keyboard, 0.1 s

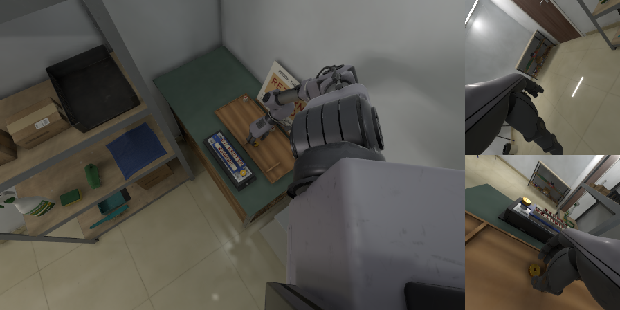R 124 921 488, -1 100 0, -90 -1 -43, 34, tips 15 22 124, 23 71 125, 5 72 126, -11 40 66, -27 38 59. L -150 818 -324, -3 94 -34, 96 12 25, 96, tips 15 12 123, 26 -105 124, 5 -106 125, -16 -106 122, -40 -102 103. Base. Head -83 66. Camera 1751, 0 91 41, 100 0 0

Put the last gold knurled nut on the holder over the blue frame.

R> a2 f5
